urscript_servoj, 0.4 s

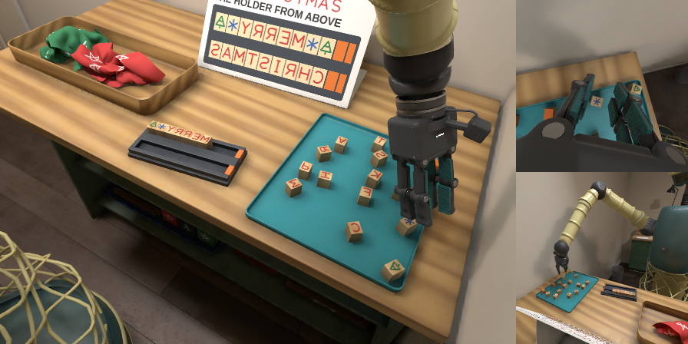R joints 128 22 11 91 -67 -57 -49, 805 -448 87, -3 -48 -88, -100 5 1, 35. Torso joints 613. Base. Camera 395 -594 523, 38 57 -73, 84 -54 1
servoj([2.2256, 0.3899, 0.1960, 1.5859, -1.1693, -0.9980, -0.8636])
rq_move(175)
set_torso([0.613])
set_base([0.000, 0.000, 0.0000])

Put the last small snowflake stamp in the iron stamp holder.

servoj([2.2159, 0.3857, 0.1946, 1.5832, -1.1724, -0.9901, -0.8575])
set_base([0.000, 0.000, 0.0001])
